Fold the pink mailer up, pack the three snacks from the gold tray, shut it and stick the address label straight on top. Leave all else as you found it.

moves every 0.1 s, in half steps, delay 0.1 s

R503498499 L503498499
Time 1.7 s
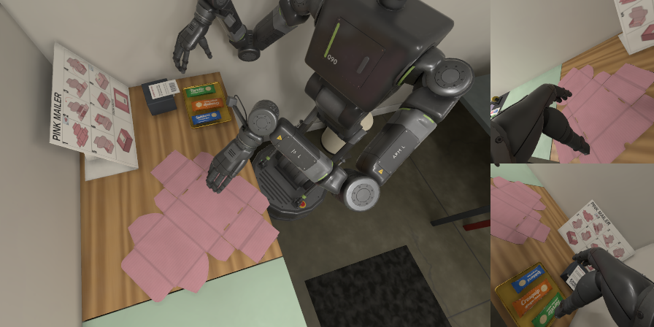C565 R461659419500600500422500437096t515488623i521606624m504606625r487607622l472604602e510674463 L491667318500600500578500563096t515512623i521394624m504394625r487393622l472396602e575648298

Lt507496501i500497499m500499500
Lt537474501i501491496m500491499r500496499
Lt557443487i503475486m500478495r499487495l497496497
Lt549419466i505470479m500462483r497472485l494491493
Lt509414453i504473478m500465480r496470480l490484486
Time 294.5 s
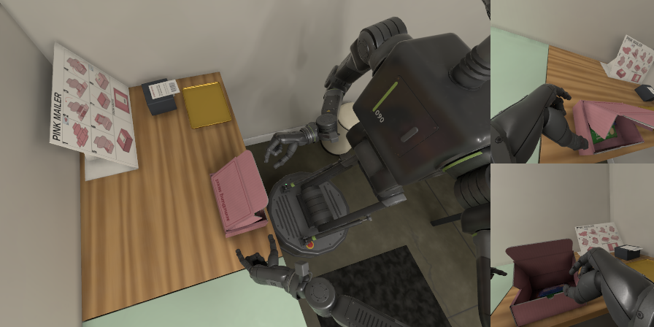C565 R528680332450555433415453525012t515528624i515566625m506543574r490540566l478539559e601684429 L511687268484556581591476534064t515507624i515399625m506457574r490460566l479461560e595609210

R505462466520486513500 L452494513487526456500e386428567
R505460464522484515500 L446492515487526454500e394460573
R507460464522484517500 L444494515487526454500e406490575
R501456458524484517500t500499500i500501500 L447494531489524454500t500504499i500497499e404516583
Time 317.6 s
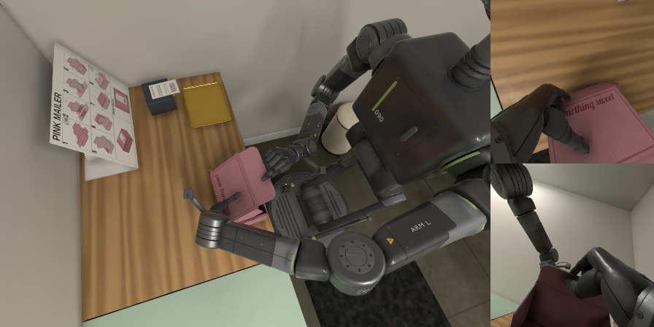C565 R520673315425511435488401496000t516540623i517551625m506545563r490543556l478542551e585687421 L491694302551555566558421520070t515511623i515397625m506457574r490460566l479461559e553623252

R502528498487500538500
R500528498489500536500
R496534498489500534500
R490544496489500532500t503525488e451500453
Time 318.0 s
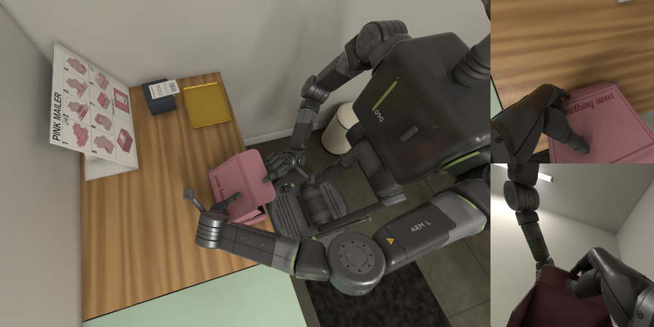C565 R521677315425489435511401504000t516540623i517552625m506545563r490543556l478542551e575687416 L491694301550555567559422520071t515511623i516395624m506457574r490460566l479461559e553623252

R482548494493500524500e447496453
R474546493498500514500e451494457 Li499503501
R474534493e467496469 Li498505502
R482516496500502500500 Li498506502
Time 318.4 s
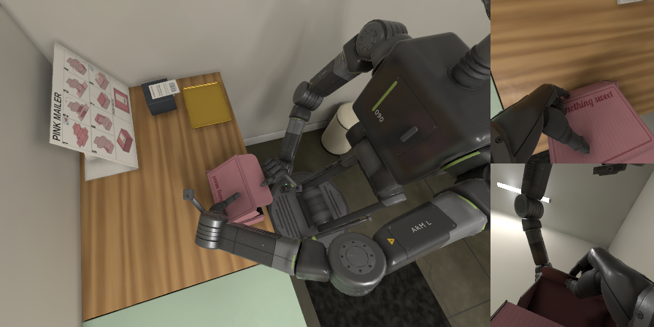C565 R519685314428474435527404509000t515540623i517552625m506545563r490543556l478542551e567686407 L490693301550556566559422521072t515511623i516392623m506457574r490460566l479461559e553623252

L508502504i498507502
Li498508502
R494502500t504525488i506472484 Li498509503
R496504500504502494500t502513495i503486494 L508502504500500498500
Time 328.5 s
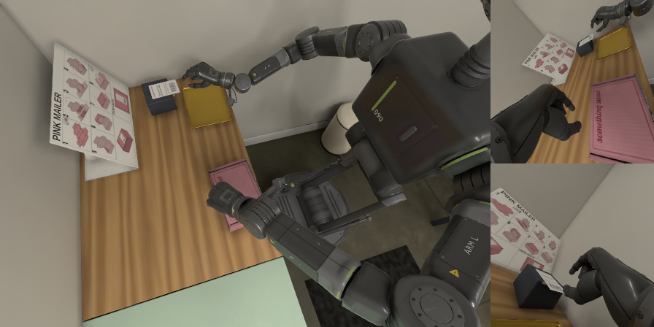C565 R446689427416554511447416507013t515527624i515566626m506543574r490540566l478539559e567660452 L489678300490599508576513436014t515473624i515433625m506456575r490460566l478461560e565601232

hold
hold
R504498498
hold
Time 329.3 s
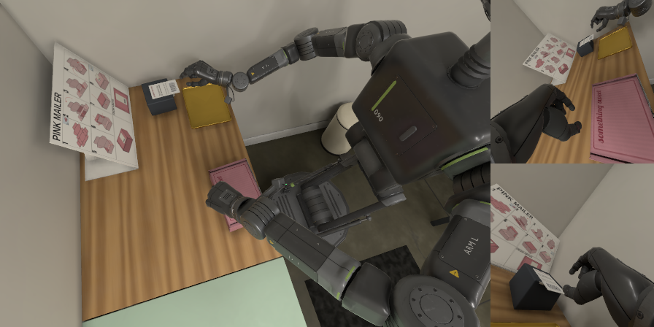C565 R446689427416553511447415507013t515527624i515566626m506543574r490540566l478539559e567660452 L489678299490599508576513436014t515473624i515433625m506456575r490460566l478461560e565601232

R486524502502502502500
R472548505 L502498498
R464552503
R462538503
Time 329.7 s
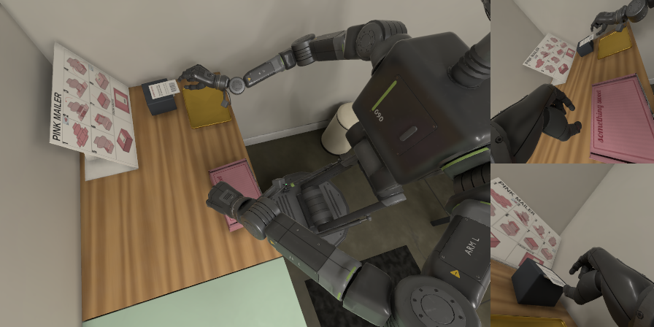C565 R441697428416553512448415507013t515527624i515566626m506543574r490540566l478539559e563665445 L489678299490599508576513436014t515473624i515433625m506456575r490460566l478461560e566601232

R460520505
R462506505
R476498503
hold
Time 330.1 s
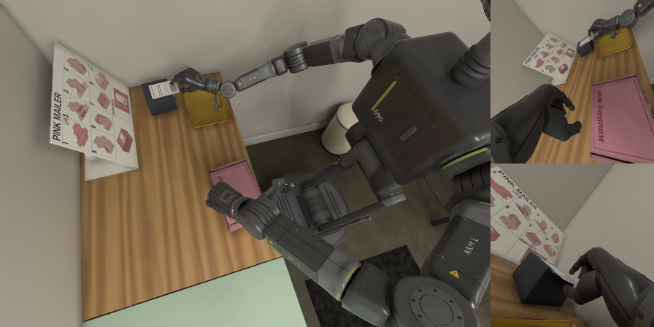C565 R433700429416553512448415507013t515527624i515566626m506543574r490540566l478539559e556666439 L489678299490599508576513436014t515473624i515433625m506456575r490460566l478461560e565601232

R502496500
Rt500503501i500496500
Rt500505500i500494500
Rt500506500i500494500
Rt500506500i500493500
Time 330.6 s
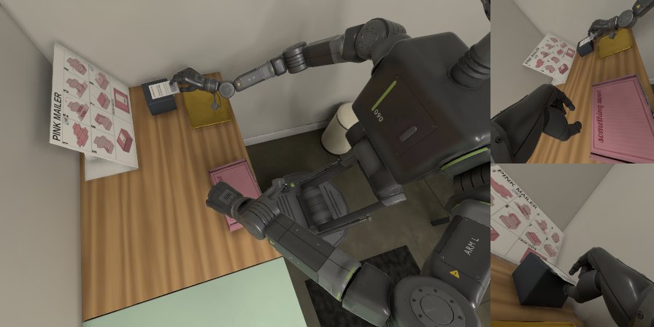C565 R433700429416553512448415507008t515530625i515562626m506543574r490540566l478539559e556665439 L489678299490599508576513436014t515473624i515433625m506456575r490460566l478461560e566601232

Ri501494500
Rt500504500i501493500
Rt500505500i501493500
Rt500505500
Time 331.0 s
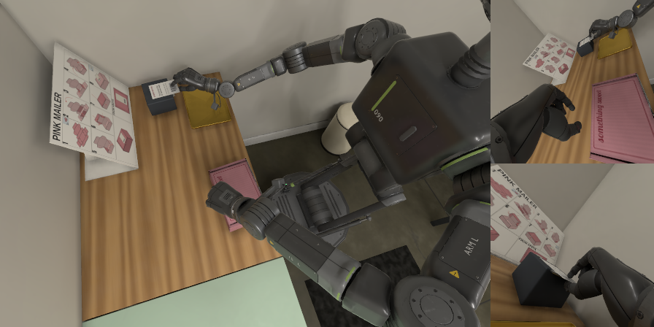C565 R433700429416553512448415507000t515536625i516555626m506543574r490540566l478539559e556665439 L489678299490599508576513436014t515473624i515433625m506456575r490460566l478461560e566601232

Rt500502500
Rt501506498i501492498r500500499
Rt501511495i502487495m501500497r500500497l501500497
Rt502514494i503483493
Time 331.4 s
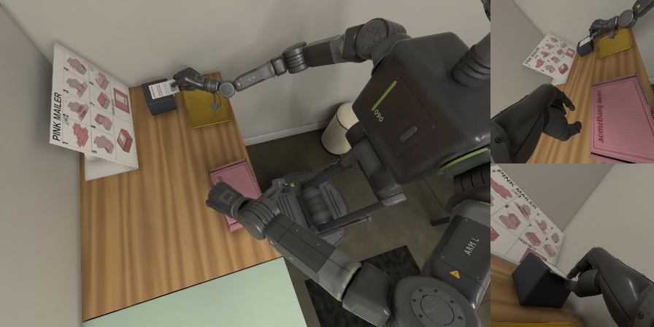C565 R433700429416553512448415507000t515539624i516553626m506543573r490540565l478539559e556665439 L489678299490599508576513436014t515473624i515433625m506456575r490460566l478461560e565601232

R504498498m500500497r500500497
R506490498500500504500t501511496i503484494m500500497r500500497l501501498
R510478498502500510500m500500497l501501498
R516468496502500514500m500500497r500500497l500500498
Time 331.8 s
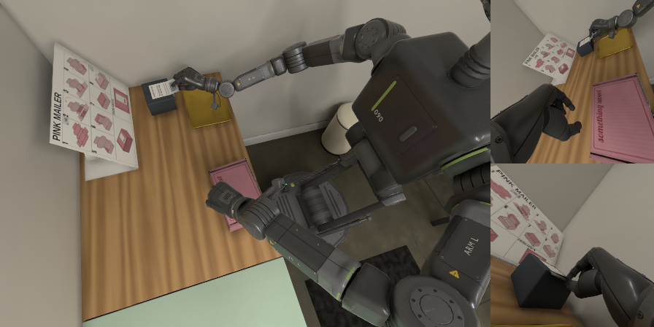C565 R433698429414550513451413507000t515540623i519551626m506543569r490540561l479540555e556665439 L489678299490599508576513436014t515473624i515433625m506456575r490460566l478461560e565601232

R522462495502500516500t501511496m500500497l500500498
R528454495503500520500m500500497r500501497l500500498
R534448493503500522500
R540444493503500524500m500501498r500501498l500501498
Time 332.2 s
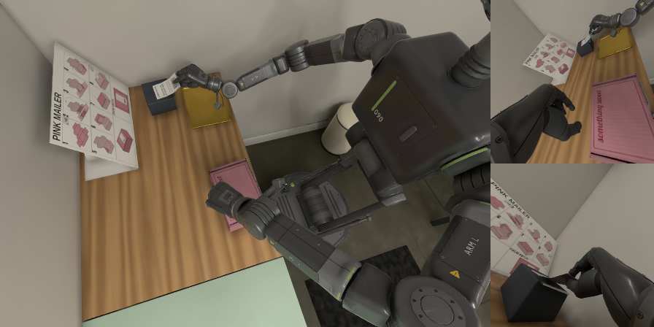C565 R437690428409539514461408505000t515540623i519550625m506543566r490541558l479540553e560665443 L490678299490599508576513436014t515473624i515433625m506456575r490460566l478461560e566601232

R538450493503498522500
R526466495502498514500
R510484498502500506500t503512496m500501498r499501499l500501499
R502496498
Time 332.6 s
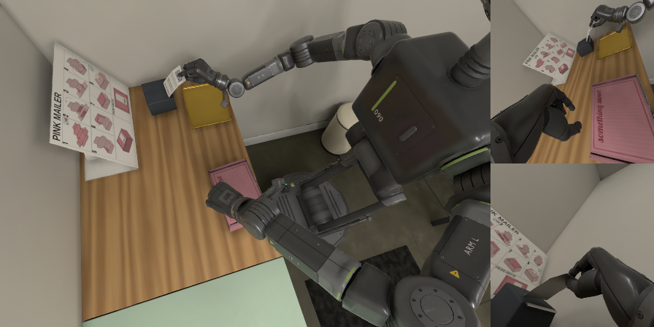C565 R443682428405528513472404504000t515540623i519550625m506544564r490541557l478541551e564664446 L489678299490599508576513436014t515473624i515433625m506456575r490460566l478461560e566601232

hold
Rr500502499
hold
R504494498
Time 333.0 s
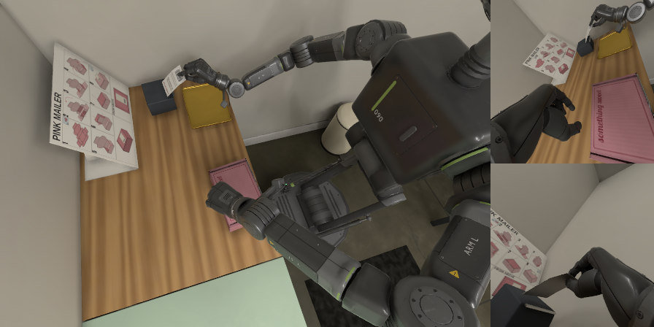C565 R443682428405528514473404503000t515541623i519550625m506545562r490543556l478542551e563664446 L489678299490599508576513436014t515473624i515433625m506456575r490460566l478461560e565601232

hold
R504496498
hold
Rt504511496
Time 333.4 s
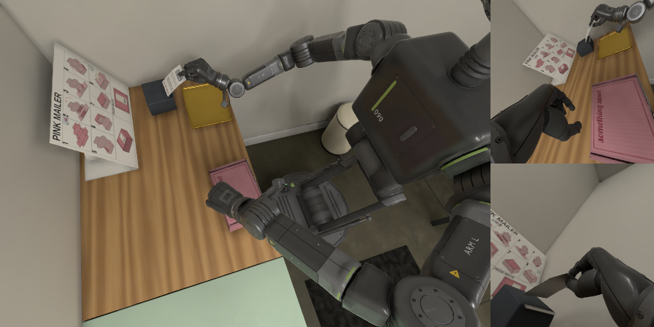C565 R443682427405528514473404503000t515541623i519550625m506545562r490543555l478542551e564664446 L489678299490599508576513436014t515473624i515433625m506456575r490460566l478461560e565601232

hold
R517492480498500500500
R547482443494502498500
R572476410492504496500
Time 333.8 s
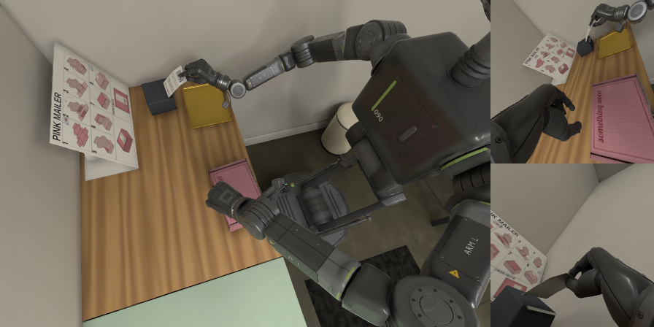C565 R447680422405529514472404505000t516541624i519550625m506545562r490543555l478542551e567665447 L489678299490599508576513436014t515473624i515433625m506456575r490460566l478461560e566601232

R581472400492504496500e540526493
R581474400492504498500e534528485
R579476402492504496500t505512496e529534475
R575478400494504496500e527540461
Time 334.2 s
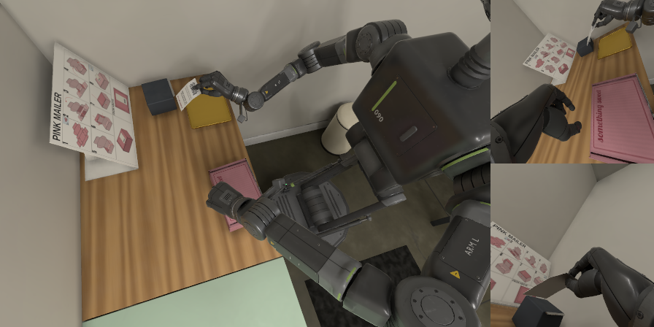C565 R464675401406532515469406512000t516541624i519550625m506545562r490543555l478542551e575671444 L490678299490599508576513436014t515473624i515433625m506456575r490460566l478461560e566601232

R571482394494502498500e521544447
R565490390496502500500e514546436
R559498384
R555502383
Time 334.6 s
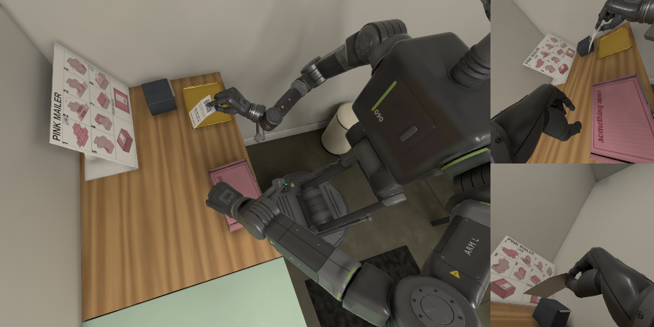C565 R478674379407534516468406516000t516540624i519550625m506545562r490543555l478542551e579681430 L489678299490599508576513436014t515473624i515433625m506456575r490460566l478461560e565601232

R551504383
R553506383
R553506383e508528412
R553506385
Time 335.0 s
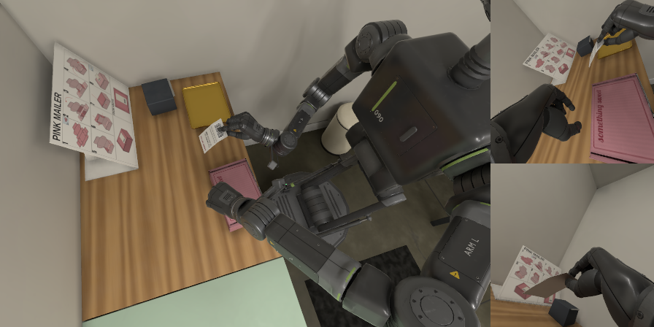C565 R489675354407534516469406515000t516540624i519550625m506545562r490543555l478542551e581689411 L489678299490599508576513436014t515473624i515433625m506456575r490460566l478461560e565601232

R553506385
R551508389
R545508401
R538512415t506512495
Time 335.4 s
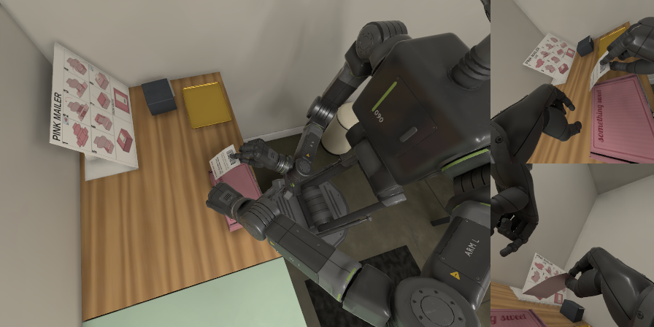C565 R500677328407533516469406515000t516540624i519550625m506545562r490543555l478542551e584692392 L490678299490599509576513436014t515473624i515433625m506456575r490460566l478461560e565601232

R532514429e500496442
R523512449e489494462
R509506478
R502502496
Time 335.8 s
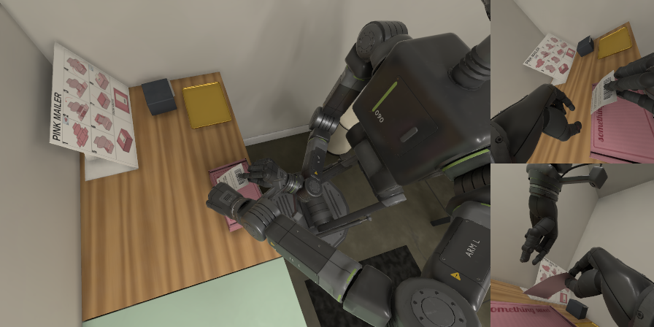C565 R504680319407533516469406515000t517540623i519550625m506545562r490543555l478542551e583691383 L490678299490599509576513436014t515473624i515433625m506456575r490460566l478461560e565601232

hold
hold
hold
hold
R500500506
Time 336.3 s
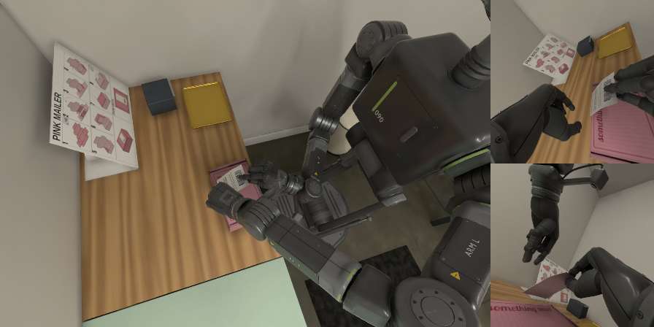C565 R504680319407534515469406515000t517540623i519550625m506545562r490543555l478542551e583691383 L490678299490599509576513436014t515473624i515433625m506456575r490460566l478461560e565601232

hold
R500500506
hold
hold
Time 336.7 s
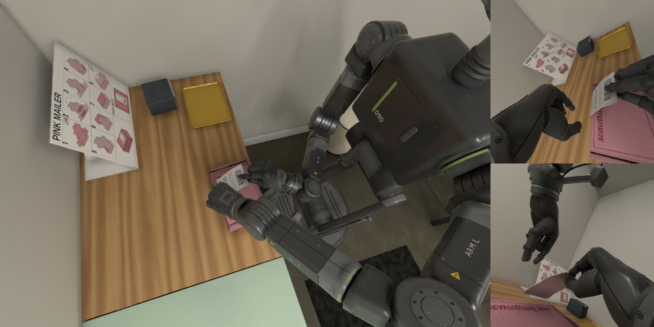C565 R504680320407534515469406515000t517540623i519550625m506545562r490543555l478542551e583691384 L490678299490599509576513436014t515473624i515433625m506456575r490460566l478461560e565601232

R500504500502498500500 L498504518
R500512500 L495510534500500502500
R500516502502498502500 L493514544e475494533
R500514502504496502500 L493514542
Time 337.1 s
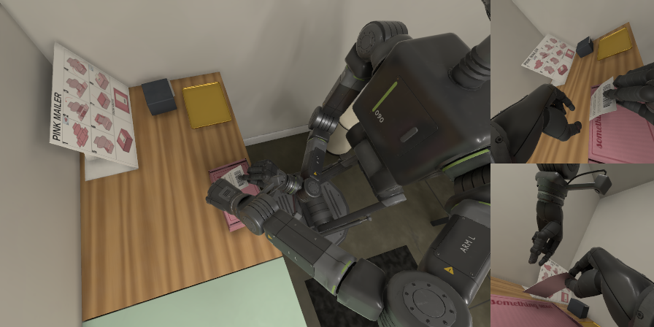C565 R503682319407533515469406514000t517540623i519550625m506545562r490543555l478542551e582691384 L489680304489599509575514436014t515473624i515433625m506456575r490460566l478461560e562601236

R500514500504496502500 L493514542500498500500
R500514500 L495514538
R500508502502498500500 L497506524
R502500502 L500500510
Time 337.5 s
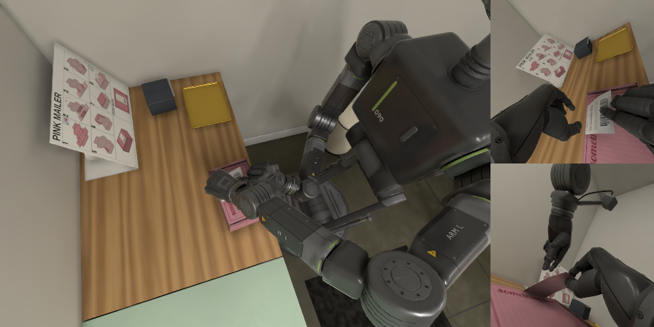C565 R503685319406532514469405511000t517540623i519550625m506545562r490543555l478542551e582691385 L487683312489599509576514437014t515473624i515433625m506456575r490460566l478461560e558602242

L502498502
hold
hold
hold
hold
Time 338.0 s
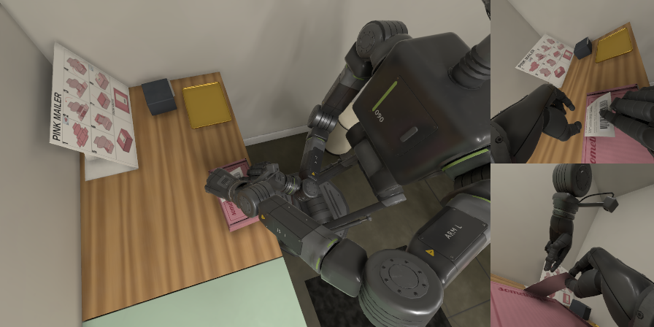C565 R503685319406532513469406510000t517540623i519550625m506545562r490543555l478542551e582691386 L487683312489599509576514437014t515473624i515433625m506456575r490460566l478461560e558603242

hold
L502498502
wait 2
R508506504502500494500 L500510512
R514516506506500486500 L501522522
R518522508508500482500 L501528528
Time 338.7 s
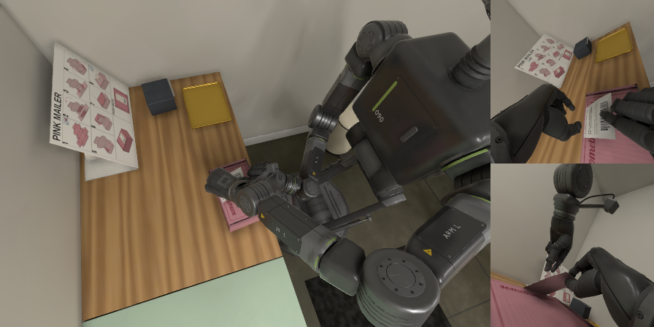C565 R505687320408537514464407509000t517540623i519550625m506545562r490543555l478542551e584691386 L487686314489599509576514437014t515473624i515433625m506456575r490460566l478461560e557605243

R516522508508498482500 L499528526
R514526508509498478500 L499530522
R514526506509500478500 L496530516
R510516504506500486500 L498518510
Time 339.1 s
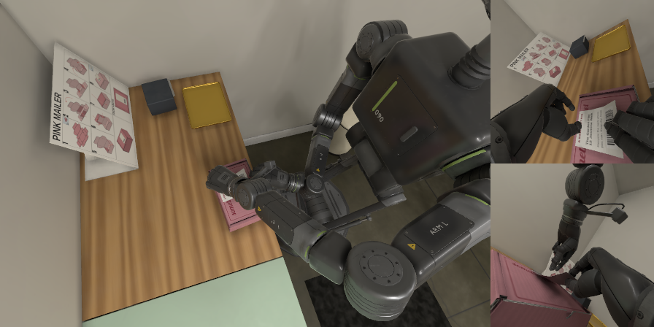C565 R508694321415550516449414502000t517540623i519550625m506545562r490543555l478542551e589692388 L487693319489599509576514437014t515473624i515433625m506456575r490460566l478461560e555611246

hold
hold
R500498500
hold
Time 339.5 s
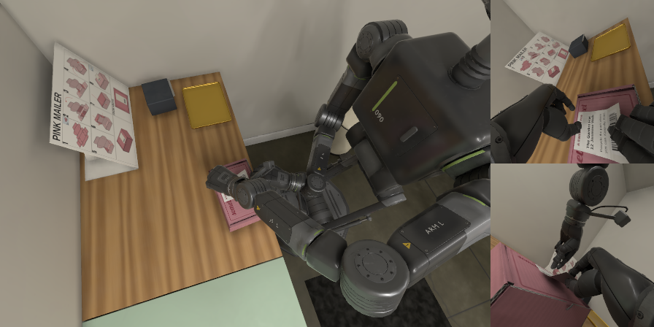C565 R508694321416551516449414502000t517540623i519550625m506545562r490543555l478542551e589692388 L486693319489599509576514437014t515473624i515433625m506456575r490460566l478461559e555612247

hold
L500508500
L502518500
L502522500
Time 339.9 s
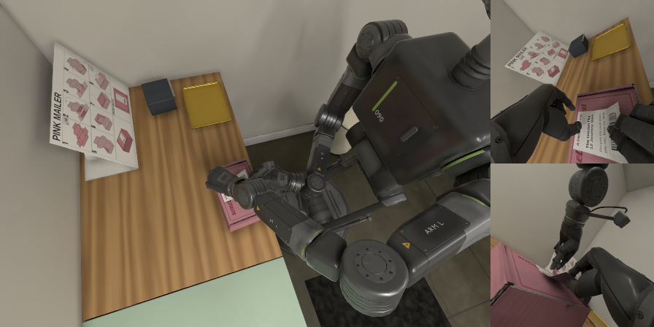C565 R508694321416551516449414502000t517540623i519550625m506545562r490543555l478542551e589692388 L487695318489599509576514437014t515473624i515433625m506456575r490460566l478461560e555614247

L500520502e500514502
L500522502e498514506
L502526500e498514506
L502526500
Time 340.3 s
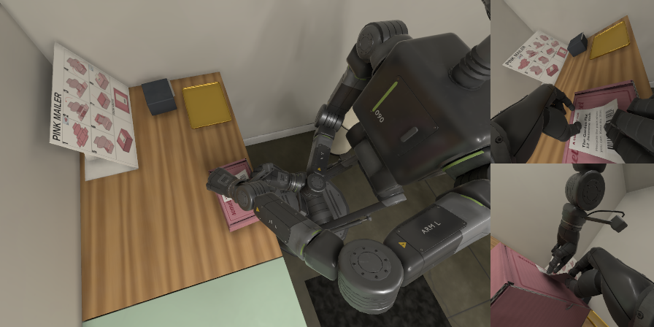C565 R508694321415551516449414502000t517540624i519550625m506545562r490543555l478542551e589692388 L486697318489599509576514437014t515473624i515433625m506456575r490460566l478461560e554615248

hold
hold
Lt501502502
Rt504509497i500488495
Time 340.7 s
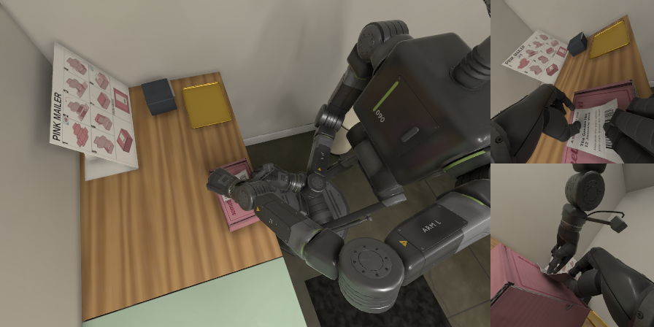C565 R508694321415551516449414502000t517540624i519550626m506545562r490543555l478542551e589692388 L487697318489599509576514437013t514472624i515433625m506456575r490460566l478461560e554614248

Rt501503499i499496499 Lt502503502
Rt500499500i500501500
Rt500499500
Rt501498500i501502500 Lt502504501
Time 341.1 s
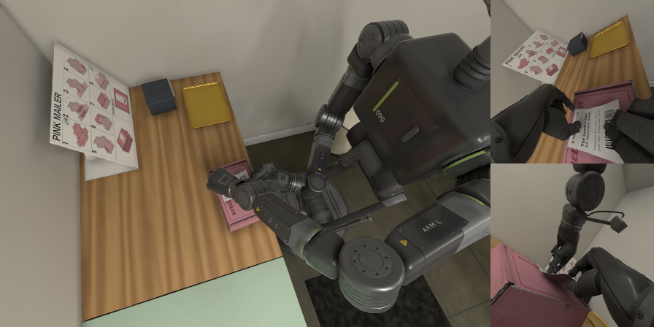C565 R509694321415551516449414502000t517538624i519551626m506545562r490543555l478542551e589692388 L487697318489599509576514437013t514472624i515433625m506456575r490460566l478461559e554614248

Ri500503500
Rt500494500i500507500m500499502r500499501l500499501
Rt499491500i498509500m500499506r500499502 L500526500502500500500t503505502
Rt498491500i497507500r500498506l501498505
